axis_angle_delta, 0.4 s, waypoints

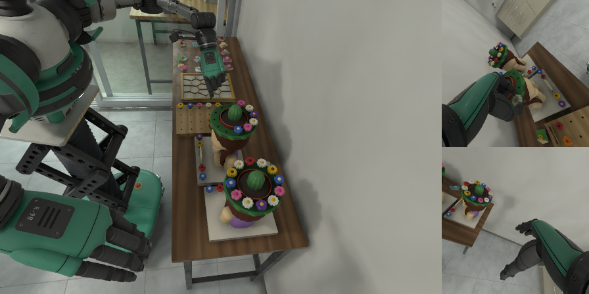R 367 -461 454, 0 0 -100, 100 0 0, 96, tips 15 -12 123, 21 106 124, 4 106 125, -13 107 122, -28 104 102. L 486 117 296, 18 4 -98, -23 97 0, 11, tips 16 -28 124, 16 -64 125, 7 -45 63, -10 -41 57, -22 -41 51. Base. Camera 510 -557 814, 4 63 -77, 99 6 10

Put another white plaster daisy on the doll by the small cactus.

right position: 0.0 0.0 0.0; rotation: 0.98 0.17 0.09 0.1
left position: 2.3 -5.4 0.1; rotation: -0.05 -0.15 -0.99 2.2; gripper: 0.0; thumb: 0.2 -1.3 -0.4; index: 0.2 1.2 -0.4; middle: 0.0 0.0 0.0; ring: 0.0 0.0 0.0; little: 0.1 0.1 0.1
base: 0.0 0.0 0.0
